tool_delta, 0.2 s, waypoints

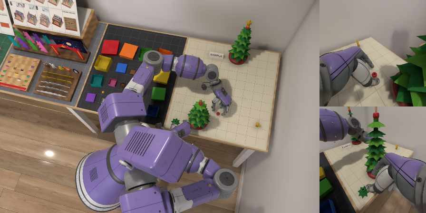R -9 1338 434, -15 82 55, 96 0 27, 21, tips 15 21 124, 15 73 126, 6 43 74, -10 40 66. L 194 1406 513, -22 89 -39, -87 0 50, 22, tips 15 -21 124, 15 -73 126, 6 -43 74, -10 -41 66. Base. Camera 1437, -7 93 36, 100 8 0

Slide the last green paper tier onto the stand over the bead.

R498489544500500500499t500500500i500500500m500500500r500500500 L500500500500500500501t500500500i500500500m500500500r500500500 B500500500
